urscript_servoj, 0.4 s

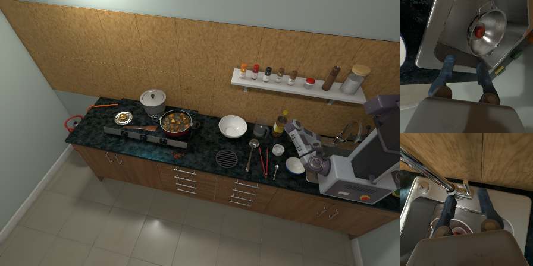R joints 102 46 51 83 12 2 107, 577 -243 1003, 69 32 -64, 42 -91 0, 40. L joints 111 35 55 134 34 14 19, 295 58 985, 17 -46 -87, 30 -82 49, 40. Torso joints 561. Base. Camera -785 737 2336, 63 14 -77, 23 -97 1
servoj([1.7769, 0.7948, 0.8828, 1.4448, 0.2071, 0.0313, 1.8679]) # right
rq_move(113) # right
servoj([1.9307, 0.6120, 0.9536, 2.3416, 0.5918, 0.2443, 0.3300]) # left
rq_move(113) # left
set_torso([0.561])
set_base([0.000, 0.000, 0.0000])

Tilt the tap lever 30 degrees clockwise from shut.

servoj([1.6713, 0.6657, 0.9029, 1.2445, 0.1623, -0.0236, 1.8884]) # right
